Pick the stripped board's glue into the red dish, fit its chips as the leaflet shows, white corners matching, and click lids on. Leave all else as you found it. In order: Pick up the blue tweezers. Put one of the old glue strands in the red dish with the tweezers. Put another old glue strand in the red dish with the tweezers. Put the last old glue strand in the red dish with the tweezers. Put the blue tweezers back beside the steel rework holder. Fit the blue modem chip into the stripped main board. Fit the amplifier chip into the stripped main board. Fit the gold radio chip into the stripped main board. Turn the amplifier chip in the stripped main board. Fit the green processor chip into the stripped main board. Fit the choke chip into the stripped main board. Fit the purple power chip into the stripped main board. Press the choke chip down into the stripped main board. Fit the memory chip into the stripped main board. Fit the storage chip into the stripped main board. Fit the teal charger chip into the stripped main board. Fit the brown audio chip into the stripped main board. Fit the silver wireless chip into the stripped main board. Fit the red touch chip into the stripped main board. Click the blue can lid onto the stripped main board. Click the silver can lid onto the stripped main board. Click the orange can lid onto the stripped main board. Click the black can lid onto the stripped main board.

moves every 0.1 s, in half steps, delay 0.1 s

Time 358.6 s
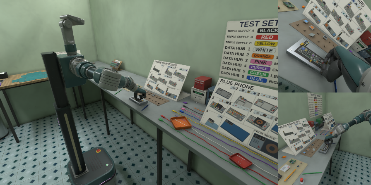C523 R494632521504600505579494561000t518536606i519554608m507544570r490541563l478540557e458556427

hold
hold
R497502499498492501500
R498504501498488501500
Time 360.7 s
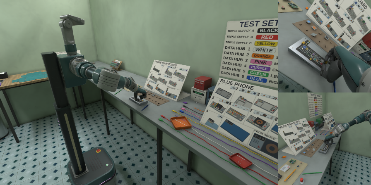C523 R495632520503600504575495566004t517533606i518561608m506543574r490540566l479539559e457556426

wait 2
R497494499501510497500
R497490499502520496500
R496490500503530493500
R496492500504536491500
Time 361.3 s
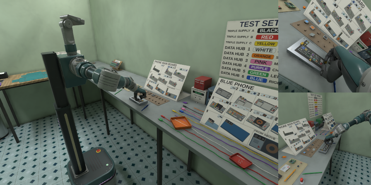C523 R495631520505600505580493559004t517533606i518561608m506543574r490540566l479539559e458556426

R496494500504540491500
R496494500504540491500
R497496502504540491500
R495496503503540489500
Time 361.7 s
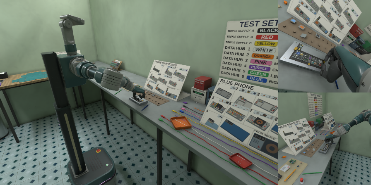C523 R495629520513599506593486535004t517533606i518561608m506543574r490540566l479539559e463556431

R495496503501540490500
R495494503501540490500
R496496505499540491500e546502563
R496496505498540489500
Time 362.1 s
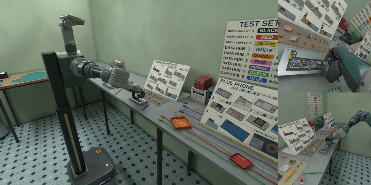C523 R494629520521598503598479507004t517533606i518561608m506543574r490540566l479539559e471557441

R497496507498540489500
R496498505496542490500
R496496505496542490500
R496496505496540490500e531506575
